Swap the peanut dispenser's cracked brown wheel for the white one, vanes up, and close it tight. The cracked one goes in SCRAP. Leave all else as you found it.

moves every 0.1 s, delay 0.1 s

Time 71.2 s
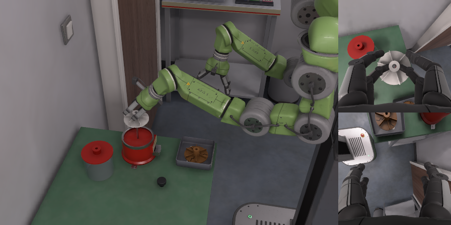C540 R539751582480597489406484531126t518426647i518574647m482574647r482426647e619724573 L464746541443578527543500590046t519531646i518469647m482482646r482518646e568709492

L502539500
L502536500
L501529499
L501522499
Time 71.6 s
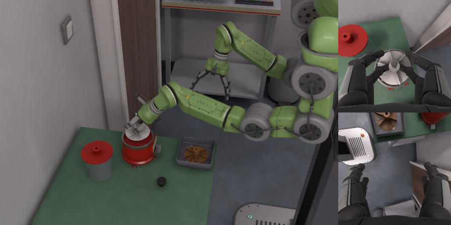C540 R539751582480597489406484531126t518426647i518574647m482574647r482426647e619724573 L464763541443578527543500590046t519531646i518469647m482482646r482518646e569714491

L501517500
L501511500
hold
hold
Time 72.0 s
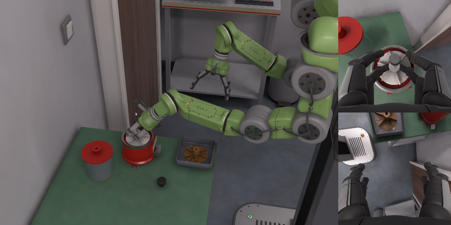C540 R539751582480597489406484531126t518426647i518574647m482574647r482426647e619724573 L464770541443578527543500590046t518531646i518469647m482482646r482518646e569717491

hold
L501499499500499500500m500511496r500489496
L501499499500498500500m500504499r500496499
L501499500500497500500m500499500r500501500
L501499500500497500500t500502500i500498500m500499500r500501500
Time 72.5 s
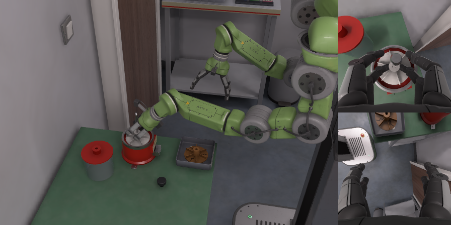C540 R539751582480597489406484531126t518426647i518574647m482574647r482426647e619724573 L464770541442578525540500592046t518531646i518469647m482481646r482519646e569717491

L501499500500497500500t500503500i500497500m500498500r500502500
L501497500500497500500t500503500i500496500m500498500r500502500
L501486500t500506500i500494500m500493500r500507500
L501472499t500511500i500490500m500482500r500518500
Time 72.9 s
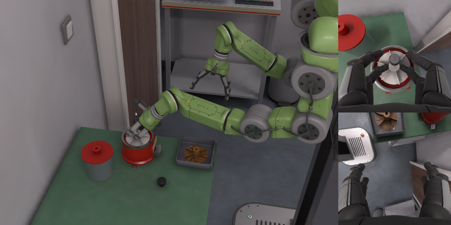C540 R539751582480597489406484531126t518426647i518574647m482574647r482426647e619724573 L464769541442578523537500593052t518534646i518466647m482479646r482521646e569716492

L500459498500499500500t500515500i500486500m500477500r500523500
L497451497t500516500i500483500m500476500r500524500
L493449494500498500500t500517500i500482500m500479500r500521500
L488452490500497499500t500518500i500482500m500481500r500520500
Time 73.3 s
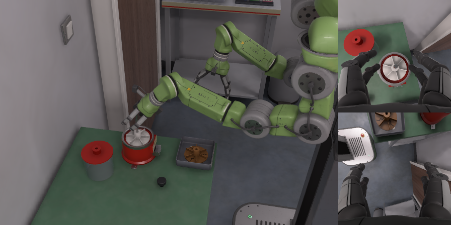C540 R539751582480597489406484531126t518426647i518574647m482574647r482426647e619724573 L462747540441577522535500594093t519555647i518447647m482450647r482550647e568710492

L480466485499496499500t500517500i500482500m500482500r500519500
L472483479499496499500t500511500i500485499m500482500r500518500
L468505476500495499500t500506500
L466521474500495500500t500503500
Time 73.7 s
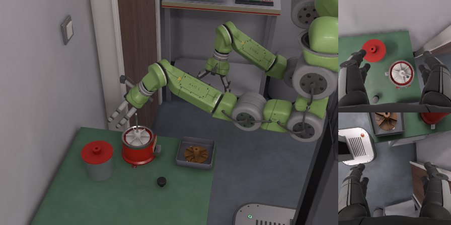C540 R539751582480597489406484531126t518426647i518574647m482574647r482426647e619724573 L451740531441579518529500596126t519573647i518426646m482427647r482573647e559704492

L468531474500495500500
L470535476500496500500
L472537478500497501500
L475536479500498501500
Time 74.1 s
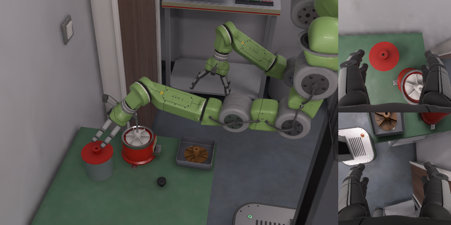C540 R538751582480597489406484531126t518426647i518574647m482574647r482426647e619724573 L438753522441579515524500597126t519574647i518426646m482426647r482574647e551704491

L481529483
L487520489500499501500
L494510495
L499503498
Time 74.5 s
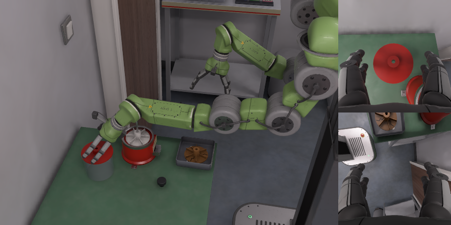C540 R538751581480597489406484531126t518426647i518574647m482574647r482426647e619724573 L430764515441579514522500598126t519574647i518426646m482426647r482574647e543705490

hold
hold
L502511500
L502524500
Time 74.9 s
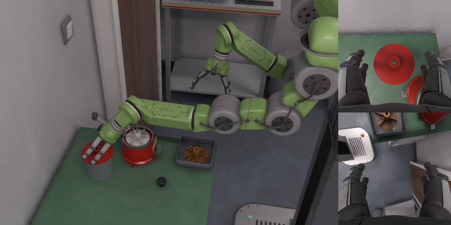C540 R539751582480597489406484531126t518426647i518574647m482574647r482426647e619723573 L430765515440579514522500598126t519574647i518426646m482426647r482574647e543705490

L502530500
L501528500
L501523500
L501515499
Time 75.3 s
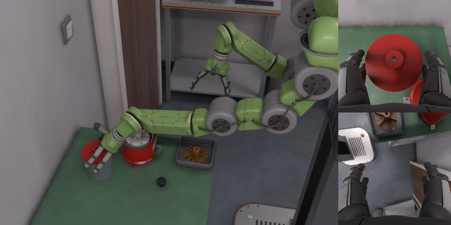C540 R538751582480597489406484531126t518426647i518574647m482574647r482426647e619723573 L430779515440579514522500598126t519574647i518426646m482426647r482574647e540708490

L502507499
hold
L501499500
hold
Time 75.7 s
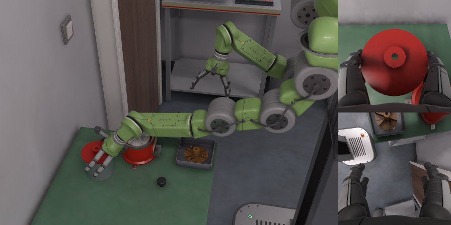C540 R539751582480597489406484531126t518426647i518574647m482574647r482426647e619723573 L430781515440579514522500598126t519574647i518426646m482426647r482574647e540708490

hold
Lt500497500i500504501m500502500r500497500
Lt500491500i500509501m500508500r500492500
Lt500488500i500505501m500511500r500489500
Lt500494500i500498500m500510499r500489499
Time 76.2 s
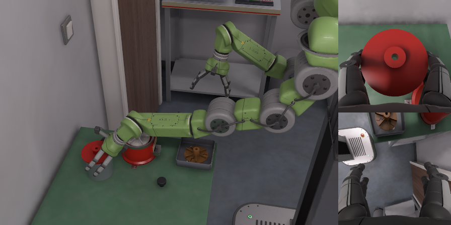C540 R538751582480597489406484531126t518426647i518574647m482574647r482426647e619723573 L430781515440579514522500598119t519566647i518431647m482434647r482565647e540708490

Lt500506500m500510499r500490499
Lt500504500i500503501m500499500r500501500
Lt500496501i500512502m500502501r500498501
Lt500488502i500516503m500507502r500492502
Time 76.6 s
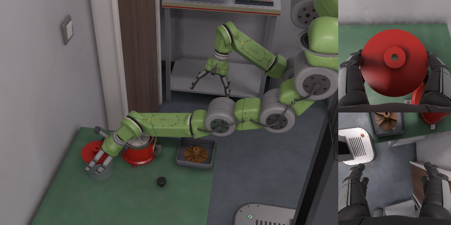C540 R539751582480597489406484531126t518426647i518574647m482574647r482426647e619723573 L430781515440579514522500598125t519570647i518429647m482438647r482561647e540708490

L502497500t500488502i500514503m500514502r500487502
L502487500i500510503
L502473501t500492502
L506459503500501500500t500493502i500511503
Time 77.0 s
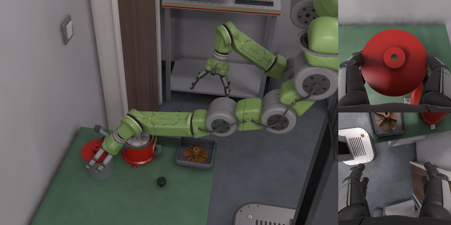C540 R538751582480597489406484531126t518426647i518574647m482574647r482426647e619723573 L430775515440579514522500598116t519564647i518433647m482440647r482558648e542707490

L511452505500502500500
L514449508500503501500
L517450511500503500500
L519451512500504500500
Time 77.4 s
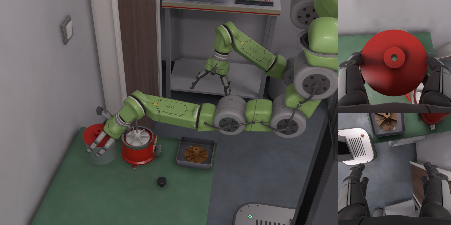C540 R539751581480597489406484531126t518426647i518574647m482574647r482426647e619723573 L436755519440579516525500597116t519565647i518433647m482440647r482558648e549705490

L520451513500504500500
L521453514500505499500
L523454515500505499500e510491503
L526456516500505500500
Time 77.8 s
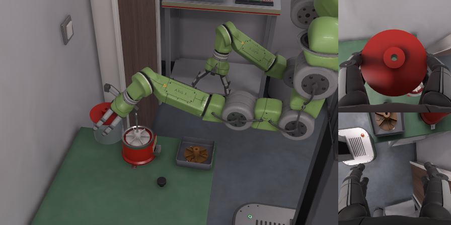C540 R538751582480597489406484531126t518426647i518574647m482574647r482426647e619723573 L444737524441579519531500595116t519565647i518433647m482440647r482558648e553701490

L528459518500505500500
L531466520500505500500
L534477521500505499500
L531497519500504499500
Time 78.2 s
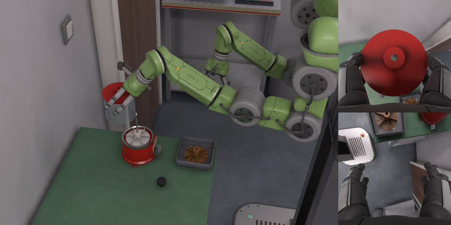C540 R539751582480597489406484531126t518426647i518574647m482574647r482426647e619724573 L458721534443579524539500592116t519565647i518433647m482440647r482558648e561698492

L525518517500503500500
L518536512500503500500
L511545507
L506545503
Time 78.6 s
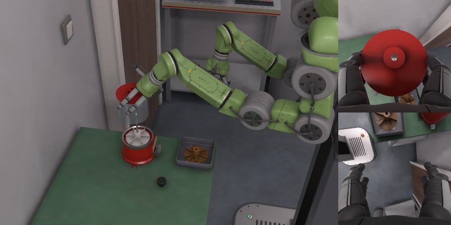C540 R539751582480597489406484531126t518426647i518574647m482574647r482426647e619724573 L465732539444579526542500591116t519565647i518433647m482440647r482558648e567703492

L504538501
L503528499500501500500
L502518499
L502507499
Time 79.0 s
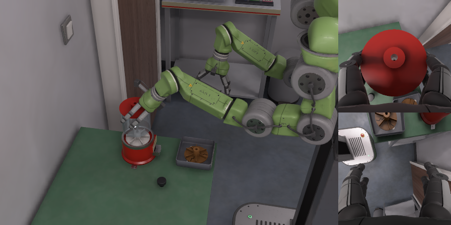C540 R538751582480597489406484531126t518426647i518574647m482574647r482426647e619724573 L466747540444579526543500590116t519565647i518433647m482440647r482558648e570709491

L502501500
hold
hold
L501505499
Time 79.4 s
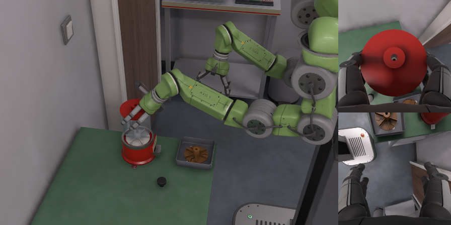C540 R539751582480597489406484531126t518426647i518574647m482574647r482426647e619724573 L466749540444579526543500590116t519565647i518433647m482440647r482558648e570710491

L501511499
L501513499
L502512499
L502513499
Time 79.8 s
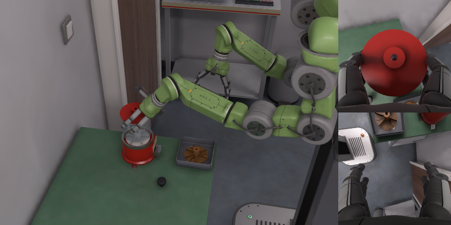C540 R538751582480597489406484531126t518426647i518574647m482574647r482426647e619724573 L466754540444579526543500590116t519565647i518433647m482440647r482558648e571711490

L502513499
L502513499
L501511499
L501505500
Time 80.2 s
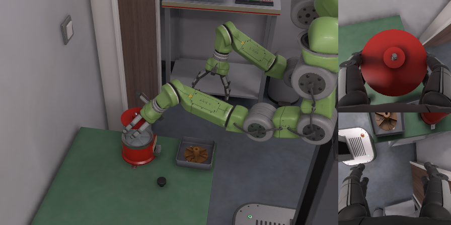C540 R539751582480597489406484531126t518426647i518574647m482574647r482426647e619724573 L467760540444579526543500590116t519565647i518433647m482440647r482558648e571713490

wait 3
L501501499t500495501i500509502m500509501r500492501
Lt500498501i500503501m500503501r500497501
Lt500501500i500499500m500499500r500501500
Lt500501500i500499500m500499500r500501500
Lt500501500i500499501m500498500r500502500
Lt500501500i500499501m500498500r500502500
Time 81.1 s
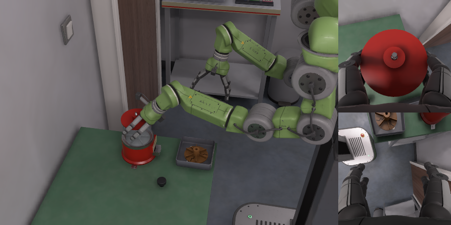C540 R539751582480597489406484531126t518426647i518574647m482574647r482426647e619724573 L467761540444579526543500590122t519568647i518430646m482439647r482560647e571714490

Lt500504500i500498501m500493500r500507500
Lt500507500i500498501m500490500r500512500
Lm500491500
Lr500506499
L501499500i500501500
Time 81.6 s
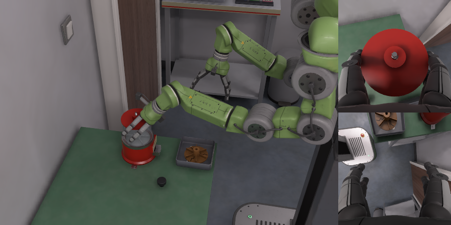C540 R539751582480597489406484531126t518426647i518574647m482574647r482426647e619724573 L467761540444579526543500590126t519576646i518424647m482428647r482572647e571714490

L501491500t499499500i500502500
L501482500m500500499
L500474500t500498500
L501471499
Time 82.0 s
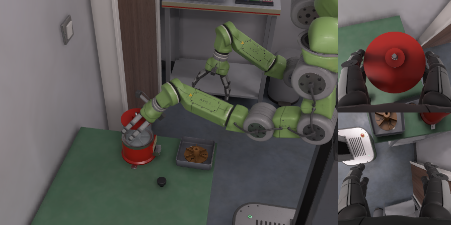C540 R538751582480597489406484531126t518426647i518574647m482574647r482426647e619724573 L467756540444579526543500590126t518576646i518426647m482427647r482574647e571712490

L501475499m500499500
L501483500
L500491500
hold
